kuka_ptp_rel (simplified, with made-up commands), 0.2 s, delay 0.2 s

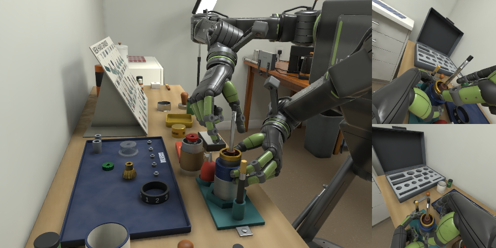R joints 88 36 -91 105 64 -46 76, 516 3 143, -10 49 -87, 98 21 1, 42, tips 15 8 125, 15 86 126, 6 44 74, -10 40 65, -21 39 59. L joints 89 -1 -127 102 31 -109 -144, 519 24 75, 90 -23 -38, -24 -97 1, 48, tips 15 -17 124, 24 -80 125, 6 -80 125, -10 -40 64, -21 -39 57. Torso joints 370. Base. Camera 859 405 350, -49 -80 -35, -86 51 3

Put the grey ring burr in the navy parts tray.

R: PTP_REL {A1 -1.60, A2 -1.02, A3 -0.33, A4 -1.14, A5 -1.89, A6 0.83, A7 0.52}
R: GRIP(37.9)
R: SET_thumb({thumb_x -1.0, thumb_y -11.9, thumb_z 1.1})
R: SET_index({index_x -1.0, index_y 11.6, index_z 1.0})
R: SET_middle({middle_x 0.0, middle_y 0.0, middle_z 2.3})
R: SET_ring({ring_x -0.2, ring_y -0.1, ring_z 1.5})
L: PTP_REL {A1 -0.40, A2 -0.15, A3 -0.27, A4 -0.37, A5 -0.21, A6 0.12, A7 0.18}
L: GRIP(32.6)
L: SET_ring({ring_x 0.1, ring_y 0.1, ring_z -1.7})
L: SET_little({little_x -0.6, little_y -0.1, little_z -1.6})
